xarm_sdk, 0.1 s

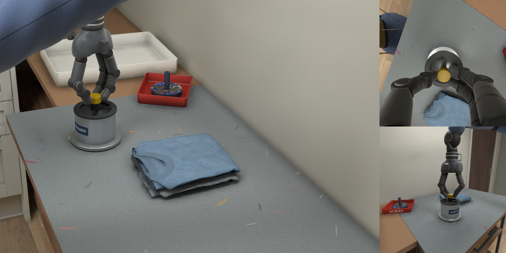R 652 -132 133, 0 0 -100, 100 5 0, 22, tips 0 -22 177, 15 22 178, -15 22 178. Camera -199 -1181 776, 67 57 -48, 67 -74 5
arm.set_servo_cartesian([652.0, -131.5, 132.7, -179.9, 0.1, 92.6])
arm.set_gripper_position(121)
arm.move_thumb(0.0, -22.3, 176.6)
arm.move_index(15.2, 22.0, 178.1)
arm.move_middle(-15.2, 21.8, 177.5)

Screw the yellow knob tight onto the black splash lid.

arm.set_servo_cartesian([652.1, -131.5, 131.4, -179.9, 0.1, 92.5])
arm.set_gripper_position(39)
arm.move_thumb(0.0, -15.3, 174.6)
arm.move_index(15.2, 16.0, 177.1)
arm.move_middle(-15.2, 17.8, 176.5)
